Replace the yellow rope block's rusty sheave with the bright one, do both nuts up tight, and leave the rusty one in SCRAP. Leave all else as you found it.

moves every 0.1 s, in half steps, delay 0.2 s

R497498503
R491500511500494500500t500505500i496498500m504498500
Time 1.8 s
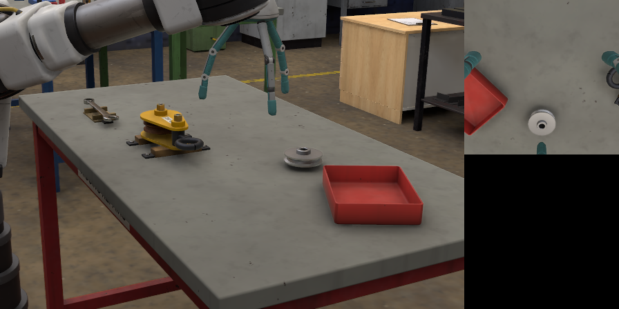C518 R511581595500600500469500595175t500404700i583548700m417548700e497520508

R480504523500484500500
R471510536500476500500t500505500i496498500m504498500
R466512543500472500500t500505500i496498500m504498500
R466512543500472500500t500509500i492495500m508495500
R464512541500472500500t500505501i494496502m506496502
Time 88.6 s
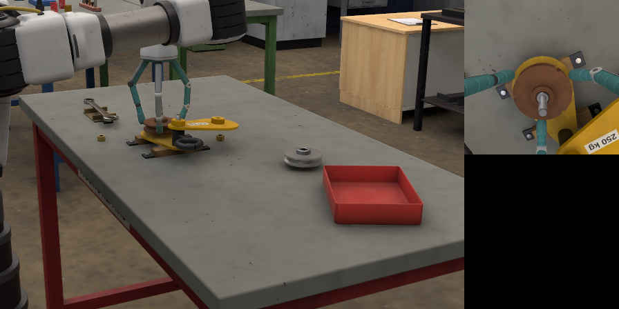C518 R461614666500600500589500454082t500453699i541524699m458524700e493541583

Rt500505500i496498500m501500500
Rt500501500i498499500m502499500
Rt500511498i486492497m515491497
Rt500522495i472484493m529483493
Rt500529493i463479489m537478489
R497496500i465480490
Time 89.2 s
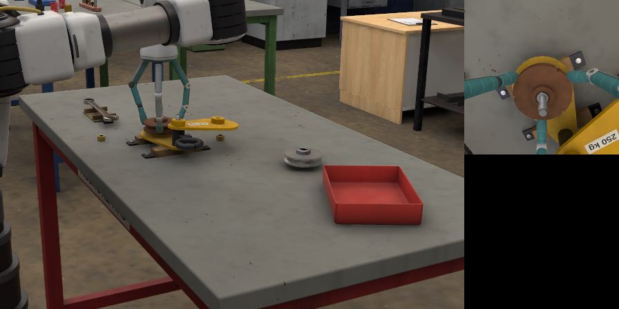C518 R461614666500600500589500454072t500459699i537521699m462522699e493541583

Rm535480490
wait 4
R499490498
hold
hold
hold
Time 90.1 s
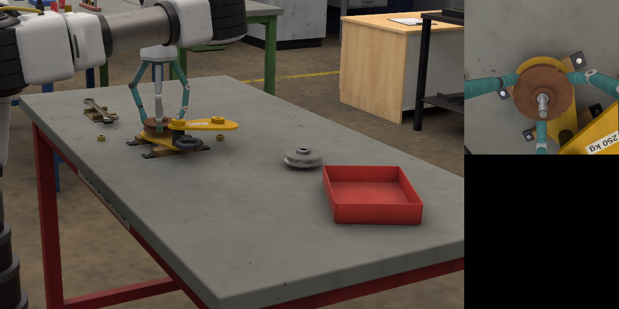C518 R461615666500600500589500454068t500461698i535521699m464521699e493541583

hold
R499482498
R499470498
R499452498
R499432498
R499412498
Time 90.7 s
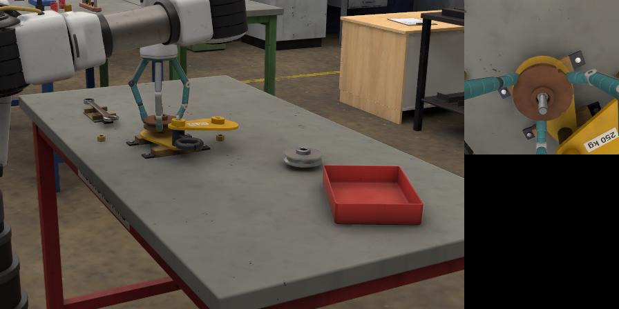C518 R461613666500600500589500454068t500461698i535521699m464521699e493540583

R500400497
R512410487
R528430471
R555458447
R576478426
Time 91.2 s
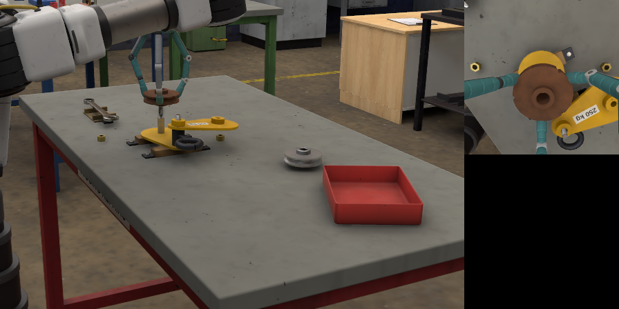C518 R462596665500600500589500454068t500461698i535521699m464521699e492531582

R590492414
R594498410500502500500
R596500409
R596502409
R593504409t500525495i467479490m535481490
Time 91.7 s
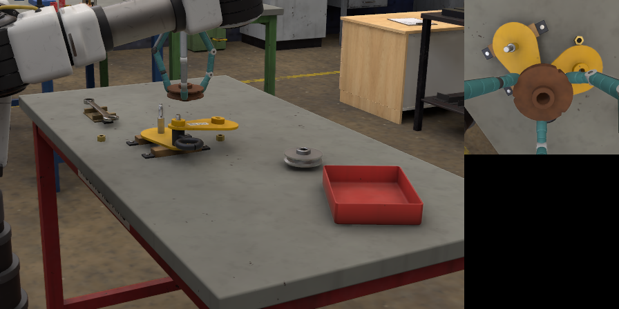C518 R478592651500600500589500454068t500462698i535521699m464521699e499531565

R593506411
R593506411
R594506413499502498500
R595506412
R595506412e500512415
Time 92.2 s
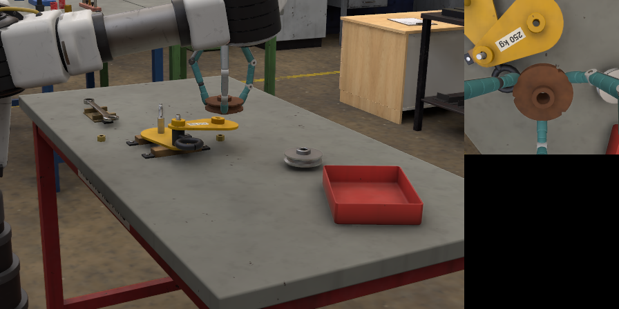C518 R499594631500600500588500453068t500461698i536520699m464521699e504534543

R594506410e497510420
R593506411500502500500e494508423
R593508411
R593508411
R594508413499502498500i465481490m534480490
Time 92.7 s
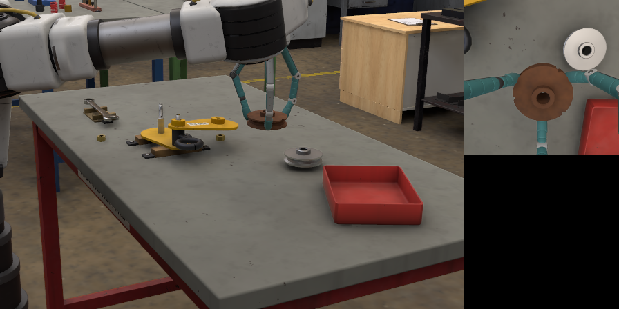C518 R520597612500600500588500452068t500461698i536520699m465521699e505537525

R594506413
R594508413
R591508413
R591508413
R588508415499502498500
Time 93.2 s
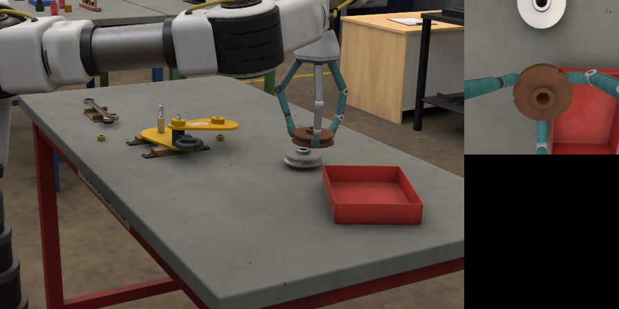C518 R541600593500600500587500451068t500462698i535521699m464521699e503539513

R577506427
R562504441
R546500455
R532498467
R518496481
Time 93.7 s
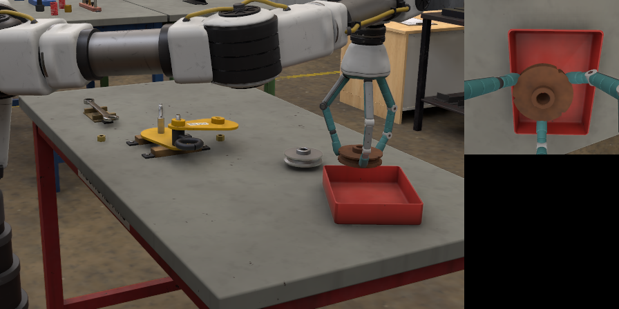C518 R560603576499600500587500450068t500462698i535521699m464521699e502541509

hold
hold
Ri466479490
hold
hold
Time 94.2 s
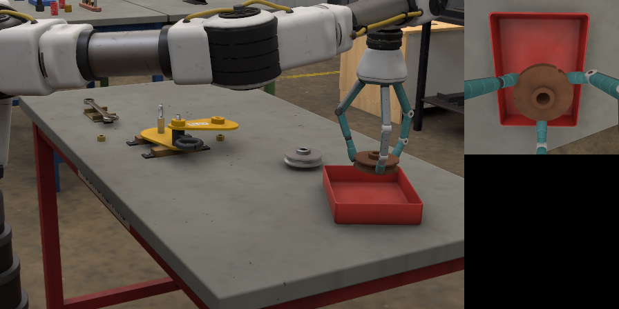C518 R565604571500600500587500450068t500462698i535521699m464521699e502542508

hold
hold
R494494502
hold
R494494502
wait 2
R494514502
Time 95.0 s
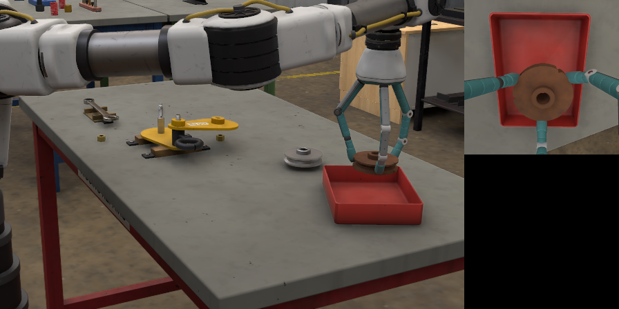C518 R565604571500600499587500450068t500461698i535521699m464521699e502542508

R493536504500502500500
R493554504
R494554502
R494542502502502499500
R494532502
R497520503
